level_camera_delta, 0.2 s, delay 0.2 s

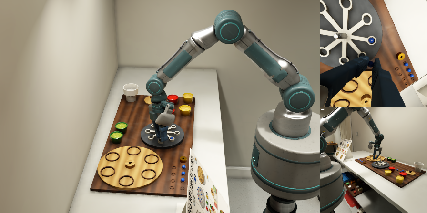R 10 1090 1487, 12 98 -17, 52 -21 -83, 13. Base. Camera 2026, 0 53 85, 100 0 0

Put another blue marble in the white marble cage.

R493520522501491500495 B500500500
